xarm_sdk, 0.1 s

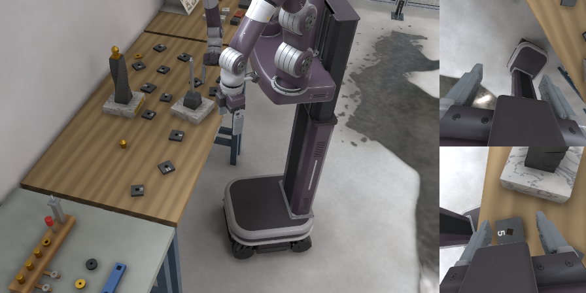R 282 -204 65, 14 66 -74, 98 -20 1, 73. L 302 357 323, 1 0 -100, 29 -96 0, 94. Base. Camera 496 1361 1224, -11 -70 -71, -99 14 2
right.set_servo_cartesian([281.8, -204.0, 64.7, 179.3, -42.5, 79.1])
right.set_gripper_position(663)
left.set_servo_cartesian([302.2, 356.9, 322.8, 179.9, -0.4, 17.1])
left.set_gripper_position(850)
base.move(0.0, 0.0, 0.0)

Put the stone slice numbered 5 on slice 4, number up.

right.set_servo_cartesian([269.1, -212.3, 46.1, 179.7, -42.1, 79.4])
left.set_servo_cartesian([301.9, 357.1, 322.7, 179.9, -0.4, 17.1])
base.move(-0.1, 0.0, 0.0)
